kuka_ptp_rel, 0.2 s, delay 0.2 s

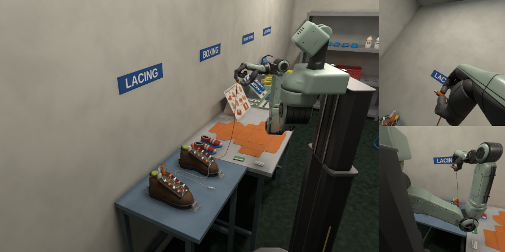R joints 96 50 127 105 -99 3, 283 -326 598, 68 18 -71, 72 4 69, 0, tips 23 44 129, 25 67 131, 8 54 76, -14 52 67. Torso joints 654. Base. Camera 508 1066 1002, 2 -90 -43, -100 -2 -1

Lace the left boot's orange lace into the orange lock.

PTP_REL {A1 -6.78, A2 0.93, A3 1.09, A4 -4.93, A5 1.19, A6 3.77}
